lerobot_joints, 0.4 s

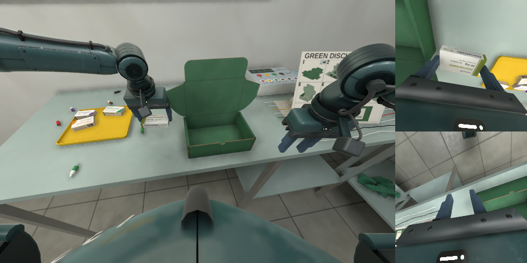R joints 103 70 -88 134 -82 95 -115, 333 -253 147, 10 0 -100, 1 100 0, 40. L joints 117 36 -117 107 96 -70 69, 484 150 124, 23 1 -97, -4 100 0, 94. Torso joints 360. Base. Head 0 46. Camera 110 0 439, 70 0 -72, 0 -100 0
{"right_j1.pos": 103.4, "right_j2.pos": 70.1, "right_j3.pos": -88.5, "right_j4.pos": 134.4, "right_j5.pos": -81.9, "right_j6.pos": 94.6, "right_j7.pos": -114.9, "right_grip.pos": 36, "left_j1.pos": 117.4, "left_j2.pos": 36.3, "left_j3.pos": -116.8, "left_j4.pos": 106.7, "left_j5.pos": 95.7, "left_j6.pos": -69.8, "left_j7.pos": 68.8, "left_grip.pos": 85, "t1.pos": 360.0, "forward.pos": 0.0, "left.pos": 0.0, "turn_left.pos": 0.0, "pan.pos": -0.1, "tilt.pos": 45.9}

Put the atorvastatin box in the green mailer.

{"right_j1.pos": 103.3, "right_j2.pos": 70.2, "right_j3.pos": -88.5, "right_j4.pos": 134.5, "right_j5.pos": -82.0, "right_j6.pos": 94.5, "right_j7.pos": -114.8, "right_grip.pos": 36, "left_j1.pos": 114.5, "left_j2.pos": 18.6, "left_j3.pos": -113.2, "left_j4.pos": 96.9, "left_j5.pos": 98.5, "left_j6.pos": -70.6, "left_j7.pos": 80.6, "left_grip.pos": 83, "t1.pos": 360.6, "forward.pos": 0.0, "left.pos": -0.2, "turn_left.pos": 0.0, "pan.pos": 0.0, "tilt.pos": 45.9}
